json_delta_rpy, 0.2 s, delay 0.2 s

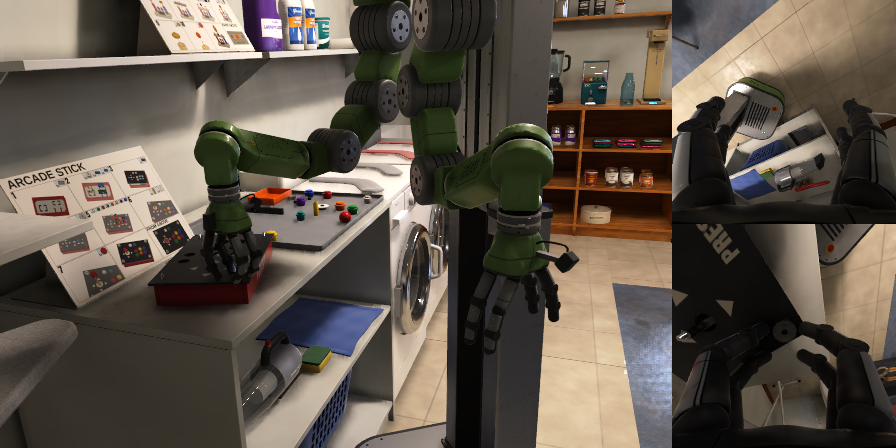R 483 71 71, 0 0 -100, -66 75 0, 32, tips 19 -24 146, 18 24 147, -18 23 146, -18 -23 146. L 86 440 75, 0 0 -100, 92 39 0, 126, tips 18 74 147, 18 -74 147, -18 -74 147, -18 74 147. Base. Camera 498 1123 477, -20 -93 -29, -97 23 -5

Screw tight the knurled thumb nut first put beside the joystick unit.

{"right": {"position": {"x": -6.6, "y": 0.8, "z": -0.1}, "rotation": {"roll": 0.1, "pitch": 0.1, "yaw": 25.3}}}
